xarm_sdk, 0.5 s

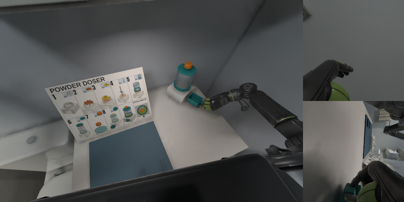R 414 -391 874, 61 42 -67, -58 82 -1, 2, tips 17 34 124, 18 58 126, 6 45 62, -10 43 56, -22 42 51. L 327 545 1350, 82 -55 17, -48 -81 -33, 96, tips 15 12 123, 21 -106 124, 4 -106 125, -13 -107 122, -28 -104 102. Base. Head -10 53. Camera 93 -13 1420, 59 -11 -80, -18 -98 0
right.set_servo_cartesian([413.9, -391.3, 873.7, -178.8, 47.6, -144.0])
right.set_gripper_position(19)
right.move_thumb(17.1, 34.4, 124.5)
right.move_index(17.7, 57.7, 125.5)
right.move_middle(6.4, 45.3, 62.4)
right.move_ring(-10.2, 42.8, 55.9)
right.move_little(-22.3, 42.0, 51.0)
left.set_servo_cartesian([327.3, 545.4, 1349.6, -63.2, -68.0, -149.3])
left.set_gripper_position(850)
left.move_thumb(15.0, 12.0, 123.1)
left.move_index(21.1, -105.6, 124.2)
left.move_middle(4.0, -106.2, 125.3)
left.move_ring(-12.6, -106.9, 121.5)
left.move_little(-28.1, -104.4, 102.2)
base.move(0.0, 0.0, 0.0)
head.move(-10.3, 53.3)

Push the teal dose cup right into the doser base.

right.set_servo_cartesian([424.5, -386.4, 868.4, -178.8, 48.1, -143.5])
right.set_gripper_position(0)
right.move_thumb(19.7, 52.5, 118.4)
right.move_index(19.3, 40.2, 118.5)
right.move_middle(6.4, 44.5, 62.8)
right.move_ring(-10.6, 42.2, 56.0)
right.move_little(-21.7, 41.6, 51.0)
left.set_servo_cartesian([327.3, 545.4, 1349.6, -63.0, -68.0, -149.4])
